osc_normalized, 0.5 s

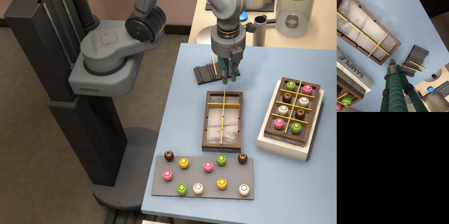R 469 -5 931, 0 0 -100, -100 2 0, 18. Base. Camera 571 -888 1947, -21 57 -80, 97 19 -12

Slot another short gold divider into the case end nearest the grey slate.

[-0.068, 0.251, 0.000, -0.003, -0.004, -0.524, 0.72, 0.000, 0.000, 0.000]
